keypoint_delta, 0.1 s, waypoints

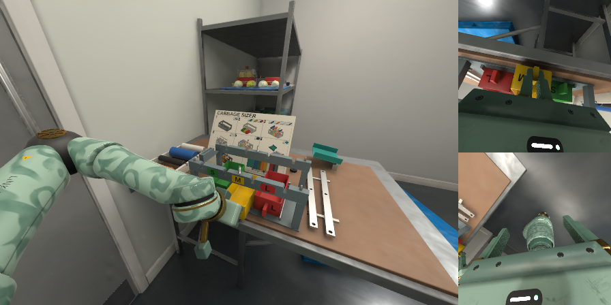R 427 167 37, 0 100 0, 57 0 -82, 110. L 0 348 326, 29 78 56, -89 1 46, 9. Base. Head 25 25. Camera 398, 0 42 91, 100 0 0

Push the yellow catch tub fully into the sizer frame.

R501500500498500499501500501 L511500522508500496492500504 B499500500 E501501
